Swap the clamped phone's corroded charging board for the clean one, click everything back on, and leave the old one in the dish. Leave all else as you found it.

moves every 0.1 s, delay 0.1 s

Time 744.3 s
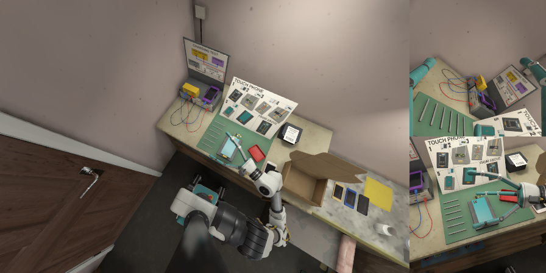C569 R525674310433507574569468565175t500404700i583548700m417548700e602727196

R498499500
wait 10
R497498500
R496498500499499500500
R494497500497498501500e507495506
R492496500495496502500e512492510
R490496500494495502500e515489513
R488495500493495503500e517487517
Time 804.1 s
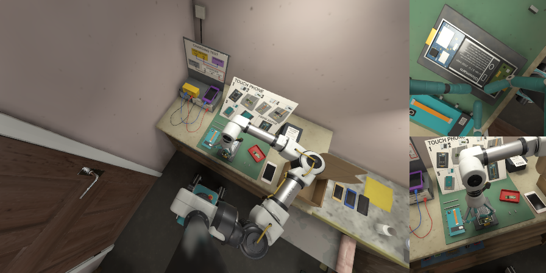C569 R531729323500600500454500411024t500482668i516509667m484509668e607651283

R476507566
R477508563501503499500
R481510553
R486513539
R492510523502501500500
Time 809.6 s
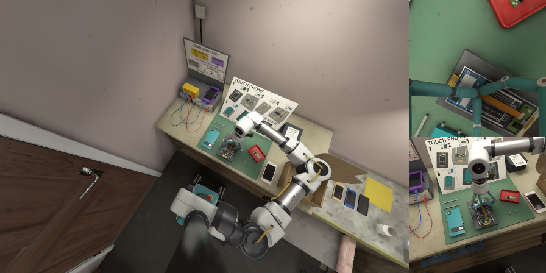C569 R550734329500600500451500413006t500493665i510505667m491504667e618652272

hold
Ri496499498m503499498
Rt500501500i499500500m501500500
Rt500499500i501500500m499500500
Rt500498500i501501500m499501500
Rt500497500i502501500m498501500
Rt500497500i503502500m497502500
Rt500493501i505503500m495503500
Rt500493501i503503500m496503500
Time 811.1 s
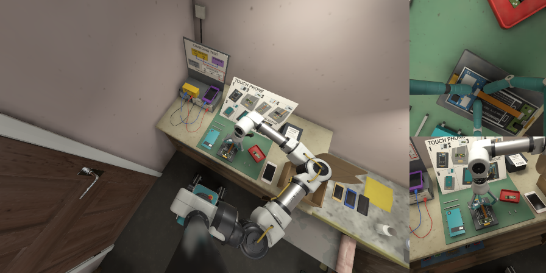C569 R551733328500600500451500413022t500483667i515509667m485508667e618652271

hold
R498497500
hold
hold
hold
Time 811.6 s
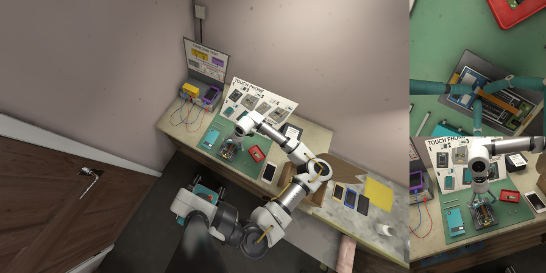C569 R550732329500600500451500413022t500483667i515509667m485508667e618651271

R495499493
R491498486
R485498476
R482497470
R482499470
R485501475
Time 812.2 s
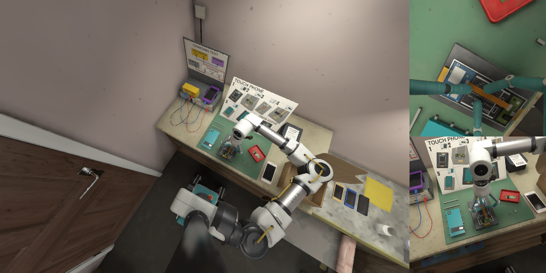C569 R546731321500600500451500413022t500483667i515509667m485508667e619651270

R490501484
hold
hold
hold
hold
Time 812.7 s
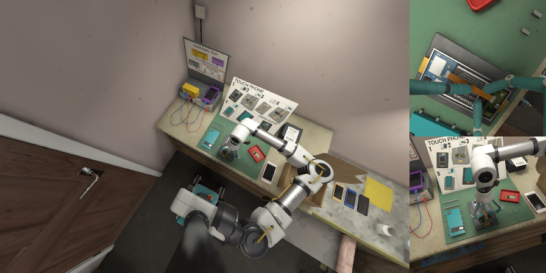C569 R543732316500600500451500413022t500483667i515509667m485508667e619652270

hold
R499500499
R499502499
R499505499
R498506500
R498506500
R498506499
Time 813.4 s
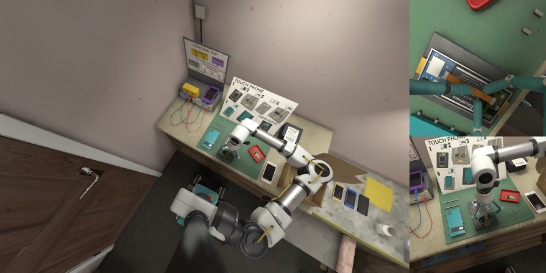C569 R543733316500600500451500413021t500484666i515509667m485508667e619652271

R498508499
R498510499t500498502
R498511498
R498512498t500497504
R498499499t500496505
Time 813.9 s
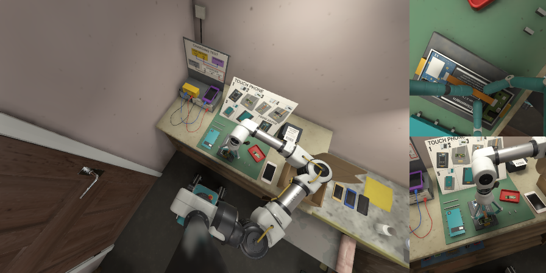C569 R544734317500600501451501413020t500485664i515509667m485508667e619653271

Rt500496506i500500501
Rt500496507
hold
Rt500495505
hold
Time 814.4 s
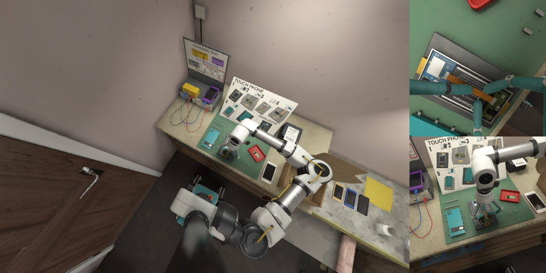C569 R544733317500600501451501413021t500484668i515509668m485509667e619653271

R498499499t500490503i504502500m496502500
R497491499499501500500t500483503i509505500m492505500
R488487503499504500500t500481502m492505500
R472487509499510500500t500486501i505503500
R456492514500515500500t500502498
R445498518500519500500t500506497
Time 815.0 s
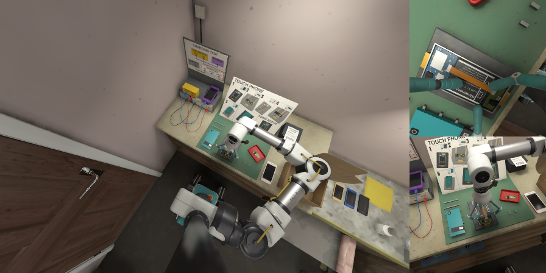C569 R537730319500600500444500417046t500466670i524514668m476514667e614651276

R441501520500521500500
R439502520500522500500t500503499
R440502520500522500500
R441503520500522500500e451502534
R447505518500519500500
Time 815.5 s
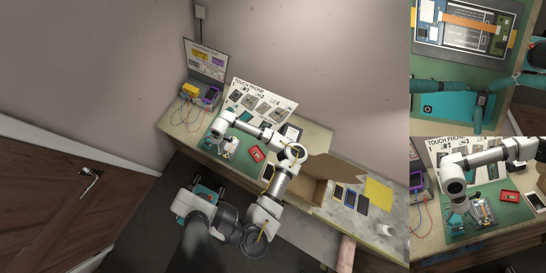C569 R514731326500600499422499438042t500472668i524514668m476514667e595653292

R458508514500515500500
R471509508501510500500
R485507504
R493503501
hold
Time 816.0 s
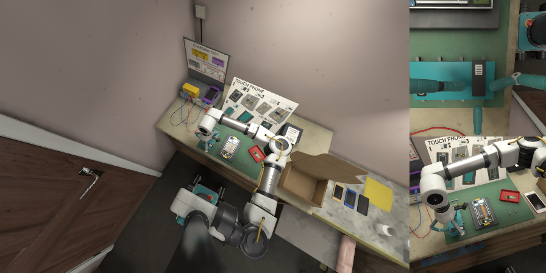C569 R503734330500600499414500450042t500472668i524514668m476514667e585654297

hold
hold
R499501499
R499504499
R500506498
R500507499501500501500
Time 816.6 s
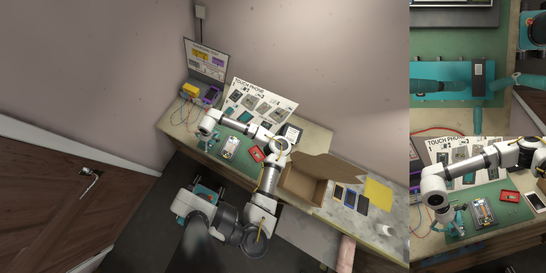C569 R503735330500600499414500449042t500472668i524514668m476514667e585654297

R499507499
R499507499
R498505499500500500500
hold
hold
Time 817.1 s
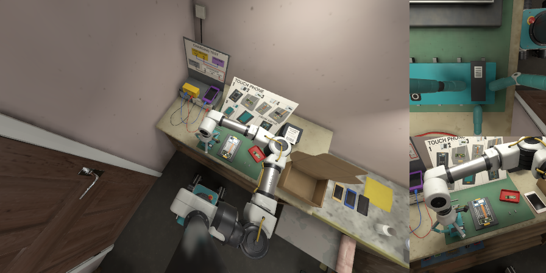C569 R503737329499600500414499449042t500472668i524514668m476514667e585656297

hold
Rt500502500i498499500m502499500
Rt500505500i495497500m504498500
Rt500505500
Rt500505500i496498500m504498500
Rt500505500i496498500m504497500
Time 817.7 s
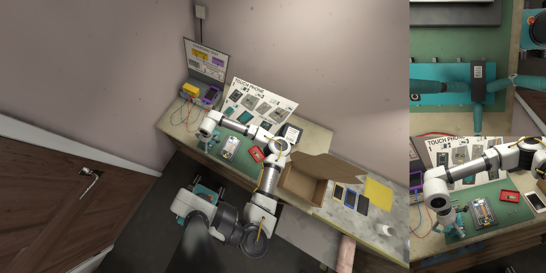C569 R503737329499600500414499449032t500478668i519511668m480512667e585656297

Rt500505500i496498500m504497500
Rt500505500i496497500m504497500
Rt500500499i500499500m504498500
Rt500501499i499499499m501500500
Rt500504498i495497497m504498498
Rt500505498i494497497
hold
Rm504498498
